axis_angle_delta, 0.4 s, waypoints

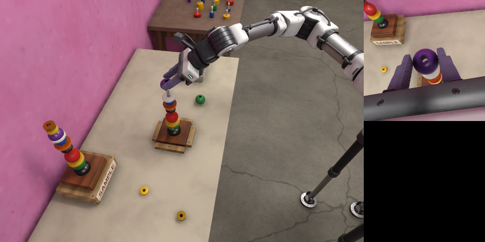R 877 -31 1042, 76 12 -64, 16 -99 0, 42. Base. Camera 665 562 1612, 18 -60 -78, -98 -20 -7

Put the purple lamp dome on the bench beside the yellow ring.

position: 1.2 3.3 -0.1; rotation: 0.02 0.06 1.00 1.8; gripper: 3.4
base: 0.0 0.0 0.0
